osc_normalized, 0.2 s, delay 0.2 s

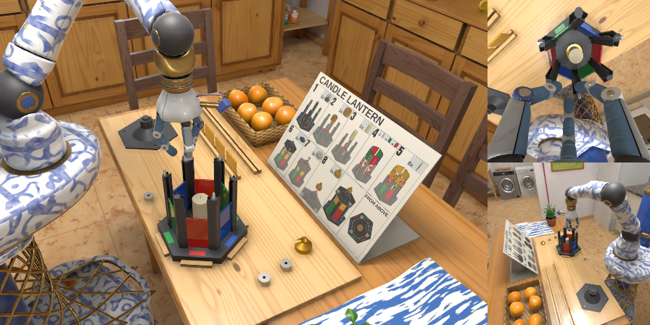R 206 -365 235, -1 -2 -100, -100 -2 1, 25, tips 0 -21 146, 18 10 146, -18 10 146. Base. Camera -291 -900 763, 63 47 -61, 62 -79 3

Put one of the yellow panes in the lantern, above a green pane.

[0.167, 0.036, -0.012, -0.004, 0.011, 0.485, 0.65, 0.000, 0.000, 0.000, 0.000, 0.000, 0.000, 0.000, 0.000, 0.000, 0.000, 0.000, 0.000]
